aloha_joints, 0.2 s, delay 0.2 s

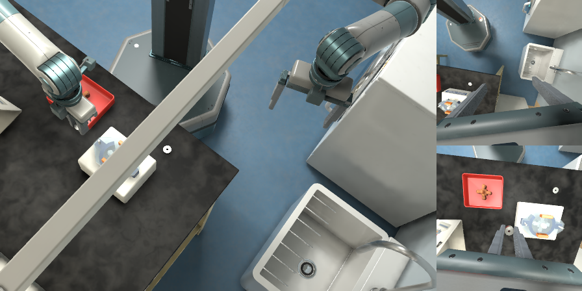R joints 88 17 -91 83 -92 88 -92, 660 -36 165, 0 0 -100, 37 93 0, 24. L joints 113 74 -95 107 -79 104 -146, 503 488 336, 1 0 -100, 0 100 0, 128. Torso joints 759. Camera 1070 331 1282, -40 0 -92, -30 94 13
[1.967, 1.291, -1.662, 1.866, -1.385, 1.808, -2.549, 1.00, 1.538, 0.293, -1.596, 1.445, -1.599, 1.530, -1.613, 0.19, 0.759]

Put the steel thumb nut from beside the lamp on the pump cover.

[1.968, 1.289, -1.661, 1.870, -1.383, 1.809, -2.544, 1.00, 1.522, 0.173, -1.600, 1.325, -1.608, 1.515, -1.869, 0.11, 0.759]
